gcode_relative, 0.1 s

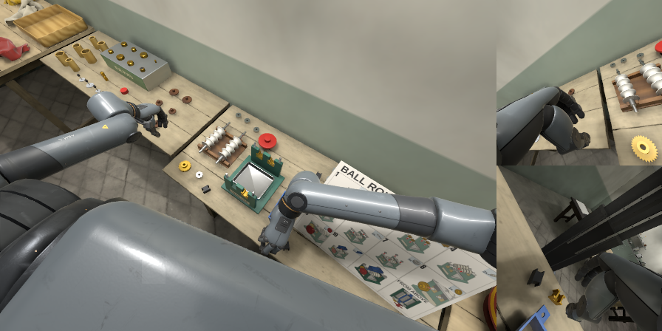R 255 9 881, -1 30 -95, -100 -4 0, 43, tips 17 16 124, 26 77 125, 6 75 125, -13 40 67. L 443 500 969, 0 1 -100, -99 -17 0, 27, tips 17 -25 124, 26 -69 125, 6 -68 124, -13 -41 66. Base. Head 22 60. Camera 112 25 1547, 46 18 -87, 37 -93 0

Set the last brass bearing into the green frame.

T1 G91 G1 X-0.4 Y0.0 Z-6.7 A0.0 B0.0 C-0.6 S37.5
T1 M100 (thumb) 0.0 1.6 -0.5
T1 M100 (index) -0.2 -1.2 -0.5
T1 M100 (middle) 0.0 -1.7 -0.5
T2 G91 G1 X0.0 Y0.0 Z0.0 A0.0 B0.0 C0.0 S27.4
